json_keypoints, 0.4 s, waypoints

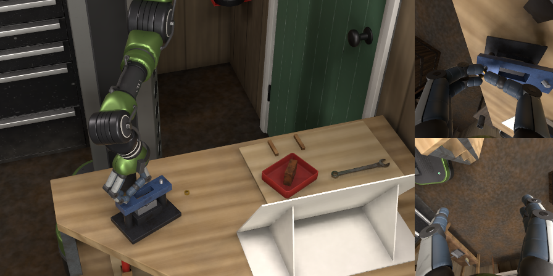R 662 -198 184, 0 0 -100, 100 0 0, 126, tips 0 -75 146, 12 74 147, -12 74 147. L 614 168 113, 17 -16 -97, -70 67 -23, 1, tips 0 9 129, 12 -9 131, -12 -9 130. Base. Camera 1667 448 1285, -74 -6 -67, -8 100 0
{"right": {"points": [662.0, -198.5, 303.7, 588.5, -198.5, 184.0, 734.6, -198.5, 183.4], "thumb": [0.0, -74.9, 145.6], "index": [11.5, 73.6, 146.7], "middle": [-11.5, 73.6, 146.7]}, "left": {"points": [593.3, 186.8, 230.1, 606.3, 174.8, 111.0, 621.1, 160.7, 115.9], "thumb": [0.0, 9.2, 128.6], "index": [11.5, -8.8, 130.9], "middle": [-11.5, -9.0, 130.5]}, "base": [0.0, 0.0, 0.000]}

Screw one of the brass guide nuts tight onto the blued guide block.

{"right": {"points": [661.8, -198.4, 304.0, 588.2, -198.4, 184.3, 734.3, -198.4, 183.7]}, "left": {"points": [588.5, 190.0, 219.4, 605.9, 174.0, 101.3, 619.8, 160.8, 106.9], "thumb": [0.0, 8.1, 128.2], "index": [11.5, -7.5, 130.3], "middle": [-11.5, -7.0, 130.0]}, "base": [0.1, -0.1, 0.000]}
